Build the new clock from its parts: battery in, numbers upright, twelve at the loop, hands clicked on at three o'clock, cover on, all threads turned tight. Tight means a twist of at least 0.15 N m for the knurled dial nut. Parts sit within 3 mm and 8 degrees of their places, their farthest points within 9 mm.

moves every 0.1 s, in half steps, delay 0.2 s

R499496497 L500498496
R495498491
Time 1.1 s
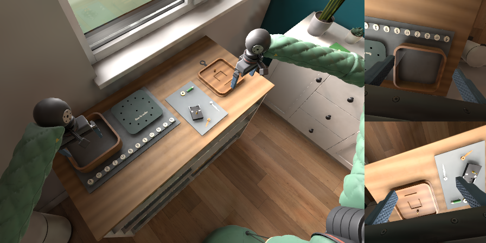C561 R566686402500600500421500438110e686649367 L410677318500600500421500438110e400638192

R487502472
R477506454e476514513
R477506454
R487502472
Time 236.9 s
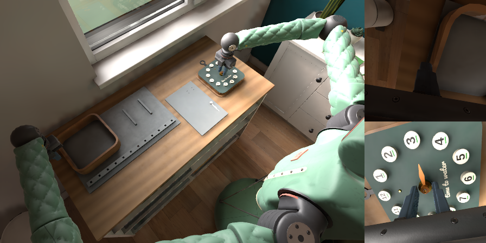C561 R556731455500600500569500428029e681664467 L362723321500600500571500570000e441657221

R474480422500426500500e446490508 Le498500519
R467490405500418500500e432496508
R465502394500418500500e420500507
R466510392500418500500e418504506
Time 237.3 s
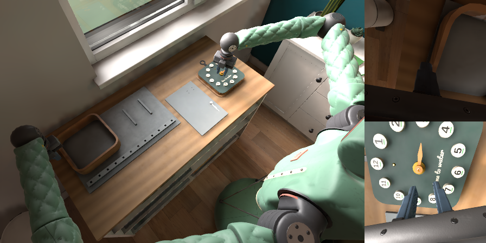C561 R551726443500600500594500465030e673662468 L362723320500600500571500570000e441656221

R464516391500418500500e408510504
R464518396498418499500e409512502 Le495504520
R470524407497424501500e417512499
R479530426499434502500e433518498
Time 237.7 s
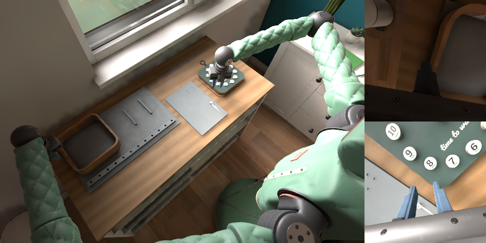C561 R543728421500600501597499523030e657662469 L362722321500600500571500570000e441656221

R486524454499452502500
R496522476500470500500
R501512494500486500500
hold
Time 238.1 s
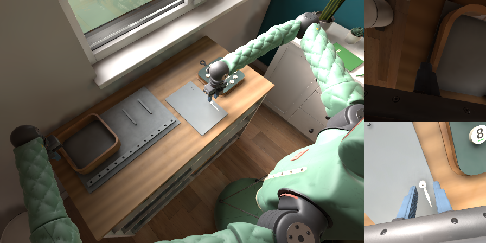C561 R538734408500600500579500561030e648665469 L362723321500600500571500570000e441656221

hold
hold
R503512499
R501526498
R501526498
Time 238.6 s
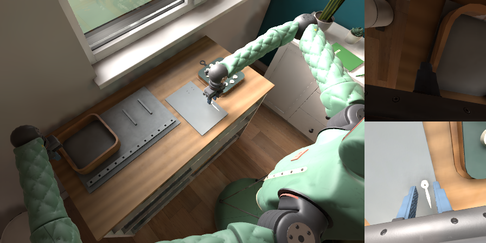C561 R538735407500600500577500564030e647666469 L362723320500600500571500570000e441656221

R500514500
hold
hold
R503496499500500500470
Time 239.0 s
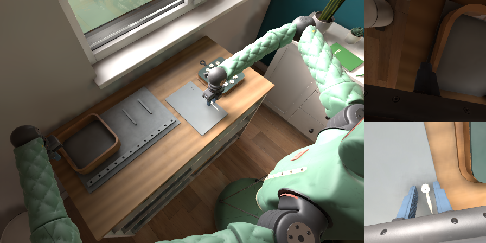C561 R538740407500600500577500564030e646668469 L362723321500600500571500570000e441656221

hold
R502498501
hold
hold
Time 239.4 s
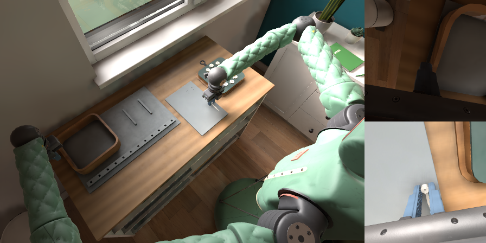C561 R538740407500600500577500564014e646668469 L362723321500600500571500570000e441656221

hold
R504484502500490500500
R505470504500476500500
R509460515499450502500
R512460526500426500500e519482502 Le497506521
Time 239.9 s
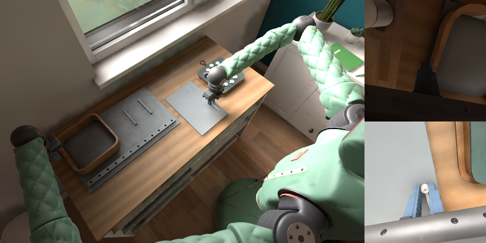C561 R538738407500600500572500569014e647667469 L362723321500600500571500570000e441656221

R517462539500412500500e524482500
R518466546500408500500e529486500 Le495512520
R520470551500410500500e535490501
R522478557500408500500e539496501
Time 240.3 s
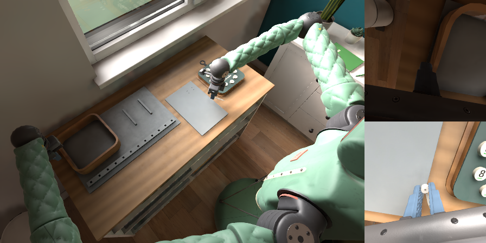C561 R540730414500600500522500597014e654662469 L362722321500600500571500570000e441656221

R522478558500408500500
R523480559500408500500
R525482560500408500500
R524482562500408500500e536496499
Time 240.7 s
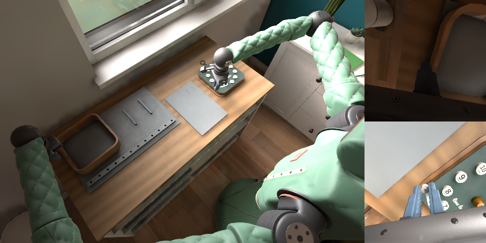C561 R545726426500600500458500591014e664661469 L362722321500600500571500570000e441658221

R524484564500408500500
R523486561502408501500
R525490560502406501500
R524492557500406500500e523504497
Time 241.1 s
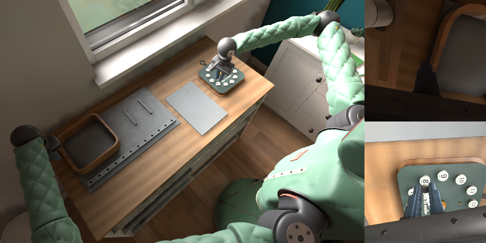C561 R549723439500600500412500547014e673661468 L362723320500600500571500570000e441657221

R521496554501408498500e516504499
R519500550500408500500e516504499
R518510543500408500500e507510499
R516516536500414500500e509512500
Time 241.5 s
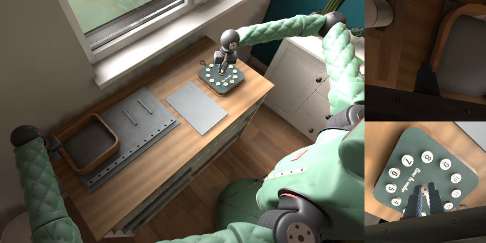C561 R554722450500600500401500483014e679661467 L362722321500600500571500570000e441657221

R510518522502432501500e497514501
R506518511502452501500e495512502
R503510503500474500500e486508502
Re490502502
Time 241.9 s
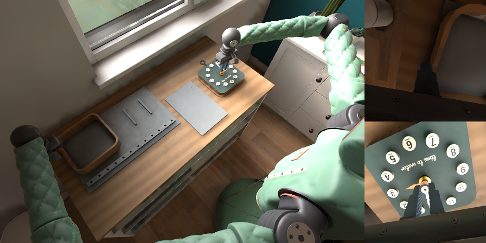C561 R556726455500600500421500438014e682663467 L362722321500600500571500570000e441657221

hold
hold
hold
hold
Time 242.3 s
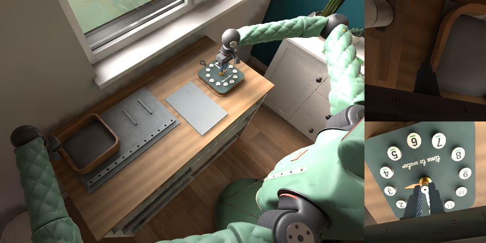C561 R556727456500600500424500435014e682663467 L362722321500600500571500570000e441657221

R503502499
R501504498
R501506498
R501504498
R503502499
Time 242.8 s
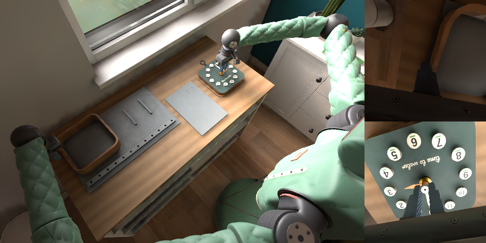C561 R556728455500600500424500435014e682663467 L362722321500600500571500570000e441657221

hold
hold
R502506501
R502512501
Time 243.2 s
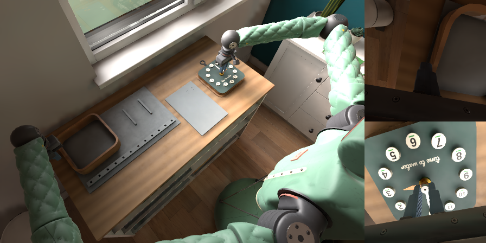C561 R556729455500600500424500435014e682664467 L362722321500600500571500570000e441657221

R503516499
R503514499
R503514499
R503512499
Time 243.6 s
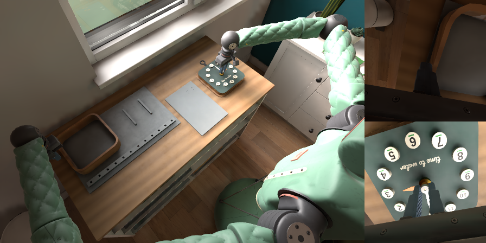C561 R555730455500600500424500435014e682664467 L362722320500600500571500570000e441657221

R503502499
R503494499
R503492499
hold
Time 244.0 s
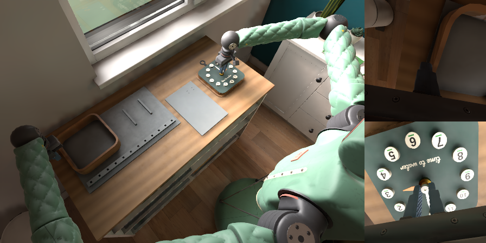C561 R555730455500600500424500435014e681664467 L362723321500600500571500570000e441657221

hold
hold
R503494499
hold
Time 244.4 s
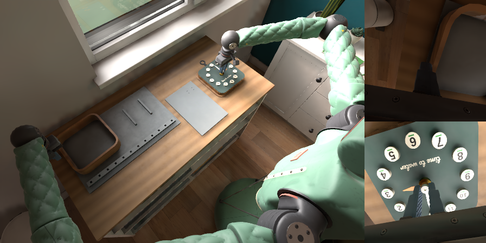C561 R556729455500600500424500435014e682664467 L362722320500600500571500570000e441657221

hold
R503498499
R503500499500500500512
hold
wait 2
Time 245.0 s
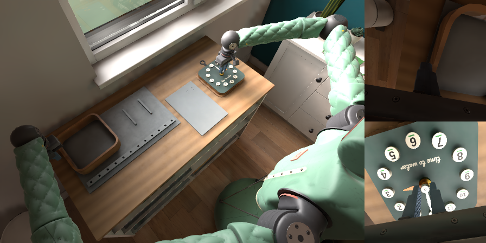C561 R556730455500600500424500435026e682664467 L362722321500600500571500570000e441657221

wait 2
R499480497
R490462493
R462450473
R429454454500498500474e409482511
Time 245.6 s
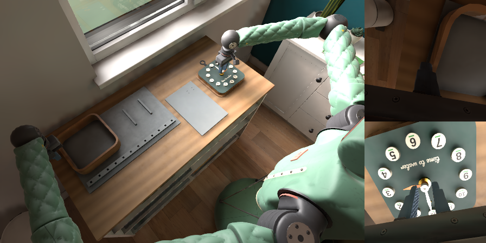C561 R555726455500600500424500435026e681663467 L362722321500600500571500570000e441657221

R404464440e383478510
R398474435500498500500
R395480432
R393482431
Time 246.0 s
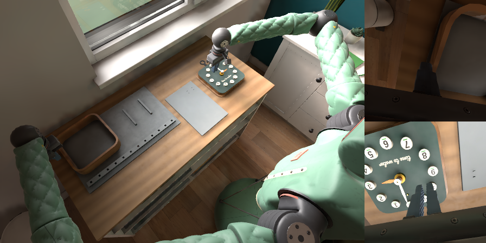C561 R537719444500600500425500434000e661659469 L362723321500600500571500570000e441658221

R397486433500498500500e371492489
R397488433e371492483
R396488434e370494476
R396492434501498503500
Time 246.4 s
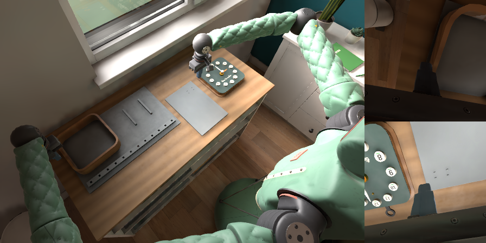C561 R514716430501600500425501433000e635656467 L362722321500600500571500570000e441657221

R396492434
R396492434
R397492433
R393494431500498500500e372504443
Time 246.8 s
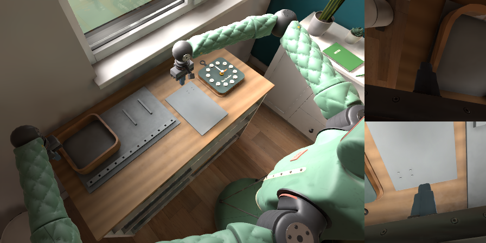C561 R492715417500600500426500433000e611656461 L362723321500600500571500570000e441657221

R395496432e377500437
R396496434499498502500
R395496432
R396494434
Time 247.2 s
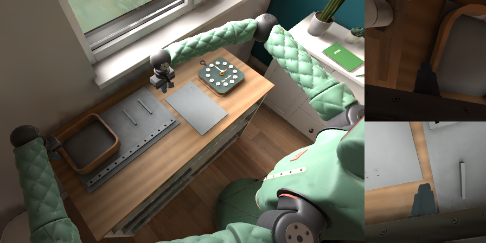C561 R469715403501600500427501432000e587655449 L362723320500600500571500570000e441657221

R395498432501498503500
R396500434
R396500434
R396502434500498500500
